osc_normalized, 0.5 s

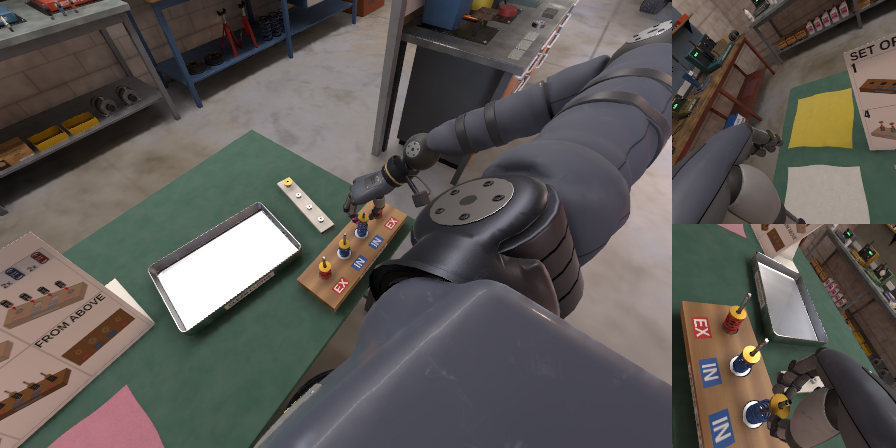R 311 -421 113, 1 -2 -100, 72 70 -1, 22, tips 14 27 124, 24 63 125, 6 65 126, -10 43 57, -21 41 52. L 370 560 341, 0 0 -100, -82 -57 0, 96, tips 15 12 123, 21 -106 124, 4 -106 125, -13 -107 122, -28 -104 102. Base. Head -50 55. Camera 97 -55 676, 37 -44 -82, -77 -64 0

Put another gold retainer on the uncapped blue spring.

[-0.004, 0.003, -0.084, 0.000, 0.000, 0.000, 0.85, 0.000, 0.000, 0.000, 0.000, 0.000, 0.000, 0.000, 0.000, 0.000, 0.000, 0.000, 0.000, 0.000, 0.000, 0.000, 0.000, 0.000, 0.000, 0.000, 0.000, 0.000, -1.00, 0.000, 0.000, 0.000, 0.000, 0.000, 0.000, 0.000, 0.000, 0.000, 0.000, 0.000, 0.000, 0.000, 0.000, 0.000, 0.000, 0.000, 0.000, 0.000, 0.000]
